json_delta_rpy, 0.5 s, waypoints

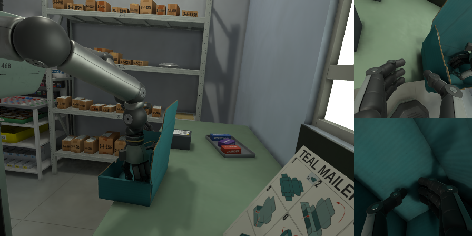R 556 -46 819, 2 0 -100, 80 -60 2, 22, tips 0 -21 143, 23 20 146, 0 19 145, -23 21 145. L 534 222 902, 63 -37 -68, -17 -92 35, 39, tips 0 32 145, 23 -25 147, 0 -25 147, -23 -25 147. Base. Camera 737 -710 1218, -8 97 -23, 99 9 7

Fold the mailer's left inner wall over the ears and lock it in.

{"right": {"position": {"x": -0.5, "y": -1.8, "z": -13.2}, "rotation": {"roll": -0.1, "pitch": -0.1, "yaw": -0.2}, "grip": 0.21, "thumb": {"thumb_x": 0.0, "thumb_y": -0.3, "thumb_z": 1.1}, "index": {"index_x": 0.0, "index_y": 0.2, "index_z": 0.8}, "middle": {"middle_x": 0.0, "middle_y": 2.4, "middle_z": 1.0}, "ring": {"ring_x": 0.0, "ring_y": 0.1, "ring_z": 1.0}}, "left": {"position": {"x": 6.7, "y": -58.9, "z": 13.0}, "rotation": {"roll": 9.1, "pitch": 1.3, "yaw": -2.0}, "grip": 0.08, "thumb": {"thumb_x": 0.0, "thumb_y": -14.4, "thumb_z": -4.2}, "index": {"index_x": 0.0, "index_y": 7.2, "index_z": -1.7}, "middle": {"middle_x": 0.0, "middle_y": 6.5, "middle_z": -1.8}, "ring": {"ring_x": 0.0, "ring_y": 6.7, "ring_z": -1.8}}, "base": {"forward": -0.1, "left": -0.1, "turn_left": 0.0}}
